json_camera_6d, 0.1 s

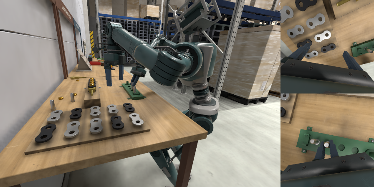R -53 -66 904, -41 91 -4, -68 -28 68, 16. L -115 -62 594, -3 94 34, 28 -32 90, 110. Base. Camera 307, 4 -94 -33
{"right": {"position": [-0.053, -0.066, 0.904], "rotation": [-0.608, -0.300, -0.735, -0.682, -0.278, 0.677], "gripper": 0.016}, "left": {"position": [-0.115, -0.062, 0.594], "rotation": [-0.959, -0.126, 0.254, 0.281, -0.321, 0.904], "gripper": 0.110}, "base": [0.000, 0.000, 0.000]}

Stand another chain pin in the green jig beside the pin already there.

{"right": {"position": [-0.054, -0.057, 0.907], "rotation": [-0.603, -0.307, -0.736, -0.682, -0.281, 0.676], "gripper": 0.000}, "left": {"position": [-0.115, -0.062, 0.594], "rotation": [-0.959, -0.126, 0.254, 0.281, -0.321, 0.904], "gripper": 0.110}, "base": [0.000, 0.000, 0.000]}
